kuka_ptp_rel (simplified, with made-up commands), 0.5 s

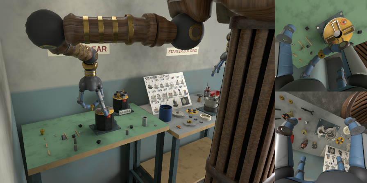R joints 107 65 -77 120 74 -113 -56, 390 -636 1060, 0 0 -100, 44 90 0, 195, tips 0 -110 179, 109 0 179, 0 109 179, -109 0 179. L joints 75 91 -108 120 80 -74 149, 542 416 959, 1 1 -100, 23 -97 -1, 19, tips 0 19 162, 116 0 177, 0 -19 163, -123 0 175. Torso joints 394. Base. Camera -393 791 1373, 77 -56 -31, -58 -81 3

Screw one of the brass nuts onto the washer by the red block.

R: PTP_REL {A1 -0.06, A2 0.15, A3 0.27, A4 0.05, A5 0.28, A6 -0.16, A7 0.10}
L: PTP_REL {A1 -3.00, A2 -1.33, A3 -0.73, A4 3.79, A5 -2.56, A6 -0.68, A7 12.86}
L: GRIP(3.9)
SET_torso({t1 -2.5})
